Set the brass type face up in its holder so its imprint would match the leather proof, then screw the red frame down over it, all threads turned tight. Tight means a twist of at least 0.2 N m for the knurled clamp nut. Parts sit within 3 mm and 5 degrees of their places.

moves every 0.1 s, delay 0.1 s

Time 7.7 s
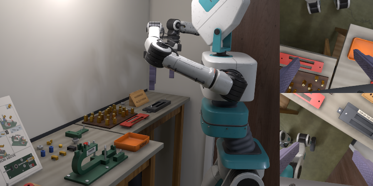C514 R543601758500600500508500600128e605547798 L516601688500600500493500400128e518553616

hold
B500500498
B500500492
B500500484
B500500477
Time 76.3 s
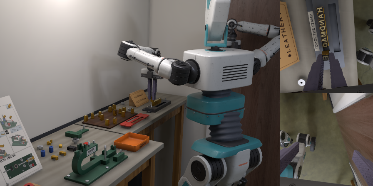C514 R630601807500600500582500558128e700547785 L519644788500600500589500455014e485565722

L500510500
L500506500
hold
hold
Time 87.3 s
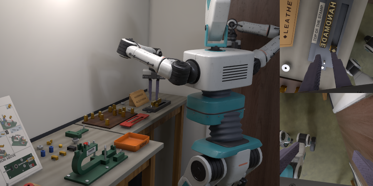C514 R630601807500600500582500558128e700547785 L519643783500600501600500501024e483561718

L472500484500447500500
L472500484499447500500
L472501484499447499500
L471501484500447500500
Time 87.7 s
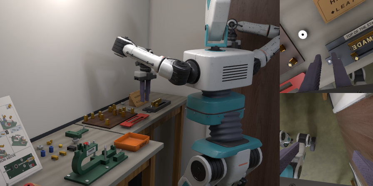C514 R630601807500600500582500558128e700547785 L507643776500600500568500573024e478558708

L471501484500447501500e494494480
L472500485500447500500e496492481
L472500484499447500500e495496481
L472501484499449500500e495498481
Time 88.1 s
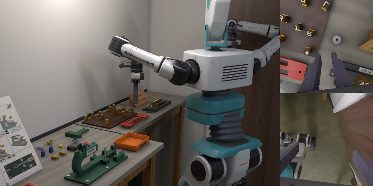C514 R630601807500600500582500558128e700547785 L494644769500600501492499600024e475556698

L473501485500451500500
L477501488500456500500
L481501490500465500500
L487503493499477501500
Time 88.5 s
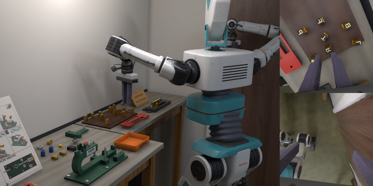C514 R630601807500600500582500558128e700547785 L483644762500600500432500573024e473556690

L494507497499489501500
L499507499500497500500
L500504499
L500501500500500500500
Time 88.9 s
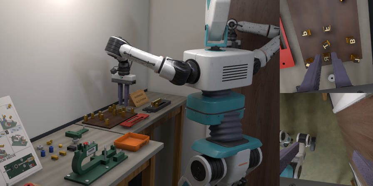C514 R630601807500600500582500558128e700547785 L479646760500600500413500550024e472556688

hold
hold
hold
L500506500
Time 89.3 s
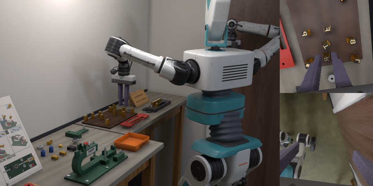C514 R630601807500600500582500558128e700547785 L479646760500600500413500550024e472556689

L500513499
L500515499
L500513499500500500476
L500507500
